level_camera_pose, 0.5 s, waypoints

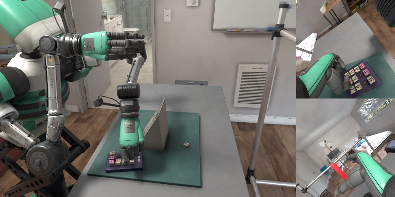R -57 135 686, 84 13 52, 54 -15 -83, 96, tips 15 -12 123, 21 106 124, 4 106 125, -13 107 122, -28 104 102. L -87 513 624, -2 99 15, -7 -15 99, 12, tips 17 -28 107, 17 -66 108, 6 -44 70, -10 -41 61, -22 -39 55. Camera 575, -2 43 90, 100 4 0
R486534422584513552554485417096t500500500i500500500m500500500r500500500l500500500 L478628406498599515493485599012t500500500i500500500m500500500r500500500l500500500

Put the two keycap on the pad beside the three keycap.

L511628405501600509522491597012m500500504r500500504l501500504
